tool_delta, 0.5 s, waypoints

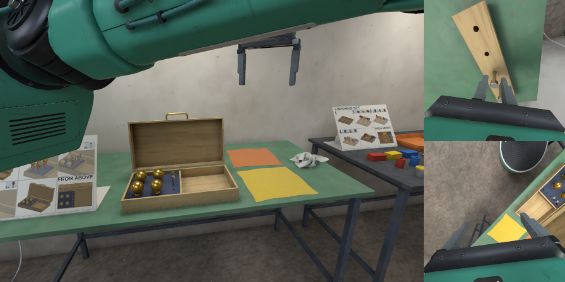R 129 17 527, 0 100 0, -87 0 50, 110. L -856 420 1105, 5 98 20, -97 -1 25, 27. Base. Camera 494, -1 30 95, 100 2 0

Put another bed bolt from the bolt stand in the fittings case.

R500500500 L500500500500500500483 B500500500
